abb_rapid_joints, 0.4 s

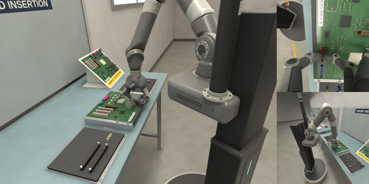R joints 13 39 36 133 -66 29 31, 416 129 53, 0 1 -100, 83 56 1, 2, tips 0 -14 158, 30 124 157, 0 11 160, -30 125 157. Torso joints 860. Base. Camera -322 658 575, 72 -53 -45, -61 -79 -6
MoveAbsJ [13.5,38.9,35.6,133.1,-65.8,28.6,30.6], vmax, fine, tool0;
g_MoveTo 1.6;
Set_thumb [0.0,-14.2,158.2];
Set_index [30.3,124.4,157.3];
Set_middle [0.0,10.7,160.2];
Set_ring [-30.3,124.6,157.1];
Set_torso [859.7];
Set_base [0.0,0.0,0.0];

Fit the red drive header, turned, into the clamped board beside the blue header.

MoveAbsJ [12.9,39.2,35.0,133.0,-66.3,28.2,31.3], vmax, fine, tool0;
g_MoveTo 0.0;
Set_thumb [0.0,-10.2,156.2];
Set_index [30.3,125.4,156.3];
Set_middle [0.0,4.7,157.2];
Set_ring [-30.3,125.6,156.1];
Set_base [0.2,0.0,0.0];
